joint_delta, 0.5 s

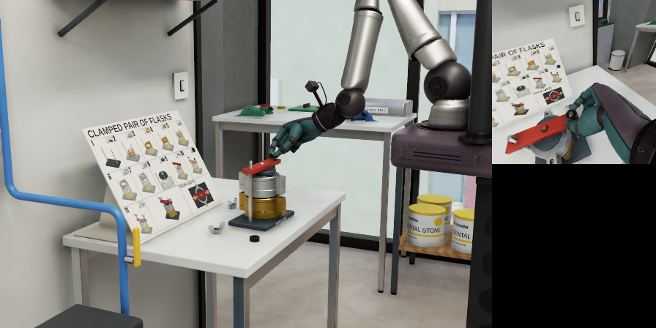R joints 10 37 33 140 19 -52 33, 459 161 173, 37 60 -71, 86 -51 1, 9, tips 16 31 124, 15 64 125, 7 44 64, -10 42 56, -22 41 51. Torso joints 703. Camera -390 1562 482, 55 -81 -20, -83 -56 0

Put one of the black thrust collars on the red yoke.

R496524493496490481500491t500510497i502489496m500500500r500499500l501499501
